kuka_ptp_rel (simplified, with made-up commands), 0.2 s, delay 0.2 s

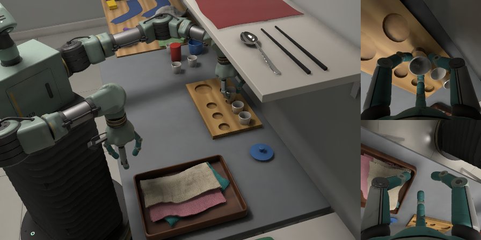R joints 105 4 -94 89 -109 106 90, 461 60 114, 0 0 -100, -76 64 0, 50, tips 0 -33 147, 29 16 146, -29 17 146. L joints 103 70 -102 73 -125 103 11, 499 598 69, 12 11 -99, 75 64 16, 38, tips 0 25 146, 25 -14 147, -23 -14 147. Torso joints 242. Base. Camera 1114 -368 899, -52 55 -65, 76 64 -6

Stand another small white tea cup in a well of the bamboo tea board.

R: GRIP(50.7)
L: PTP_REL {A1 -0.89, A2 -0.05, A3 0.32, A4 -0.76, A5 0.81, A6 -0.72, A7 0.14}
L: GRIP(23.5)
